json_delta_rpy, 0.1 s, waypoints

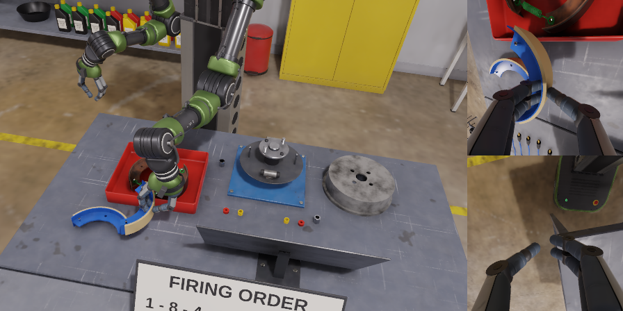R 266 -317 914, 0 0 -100, -17 98 0, 15, tips 0 -16 146, 12 16 146, -12 15 147. L 668 211 961, 11 -36 -93, -22 90 -38, 2, tips 0 10 144, 12 -10 146, -12 -10 146. Base. Camera 1256 656 1821, -69 -26 -67, -41 91 7

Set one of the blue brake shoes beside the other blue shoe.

{"right": {"position": {"x": -0.8, "y": -0.7, "z": 0.4}, "rotation": {"roll": 0.3, "pitch": 0.1, "yaw": -0.3}, "grip": 0.11, "thumb": {"thumb_x": 0.0, "thumb_y": 0.0, "thumb_z": -0.7}, "index": {"index_x": 0.0, "index_y": -1.7, "index_z": -0.1}, "middle": {"middle_x": 0.0, "middle_y": -0.1, "middle_z": 0.0}}, "left": {"position": {"x": 37.4, "y": 41.8, "z": -39.3}, "rotation": {"roll": 1.4, "pitch": 0.8, "yaw": 0.6}, "grip": 0.00, "thumb": {"thumb_x": 0.0, "thumb_y": -24.3, "thumb_z": -13.2}, "index": {"index_x": 0.0, "index_y": 22.6, "index_z": -12.3}, "middle": {"middle_x": 0.0, "middle_y": 23.0, "middle_z": -12.4}}, "base": {"forward": -0.2, "left": 0.1, "turn_left": 0.0}}
